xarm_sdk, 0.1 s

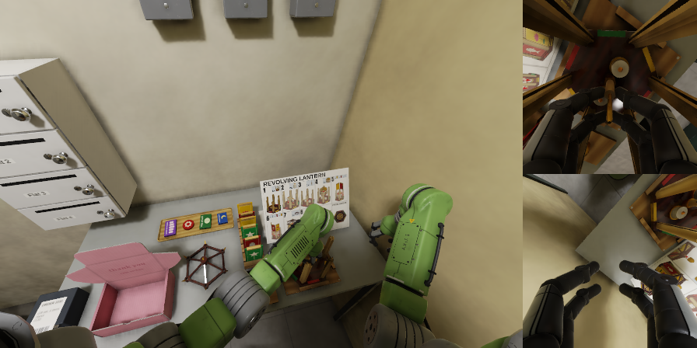R 460 -412 225, 13 -7 -99, 49 87 0, 26, tips 18 -21 146, 18 21 147, -18 21 147, -18 -21 147. L 468 -165 93, 1 0 -100, -72 -70 0, 9, tips 19 12 146, 18 -13 146, -18 -7 144, -18 5 144. Base. Camera 117 -1 841, 74 2 -67, 2 -100 0
right.set_servo_cartesian([459.6, -411.8, 225.4, 179.8, 8.2, 150.8])
right.set_gripper_position(174)
right.move_thumb(18.4, -21.0, 146.5)
right.move_index(18.4, 20.8, 146.7)
right.move_middle(-18.4, 20.8, 146.7)
right.move_ring(-18.4, -20.8, 146.7)
left.set_servo_cartesian([467.5, -165.5, 93.3, -179.7, -0.6, -45.8])
left.set_gripper_position(63)
left.move_thumb(18.5, 12.2, 146.2)
left.move_index(18.4, -13.1, 146.4)
left.move_middle(-18.4, -7.3, 143.9)
left.move_ring(-18.4, 5.5, 144.0)
base.move(0.0, 0.0, 0.0)

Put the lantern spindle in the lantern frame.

right.set_servo_cartesian([459.7, -411.7, 225.3, 179.9, 8.2, 150.8])
right.set_gripper_position(176)
right.move_thumb(18.4, -21.4, 147.0)
right.move_index(18.4, 21.4, 146.7)
right.move_middle(-18.4, 21.4, 146.7)
right.move_ring(-18.4, -21.4, 146.7)
left.set_servo_cartesian([467.1, -165.1, 92.9, -179.7, -0.5, -45.8])
left.set_gripper_position(0)
left.move_thumb(18.5, 11.2, 145.7)
left.move_index(18.4, -10.1, 145.4)
left.move_middle(-18.4, -5.8, 143.5)
left.move_ring(-18.4, 3.9, 143.5)
base.move(0.1, 0.0, 0.0)
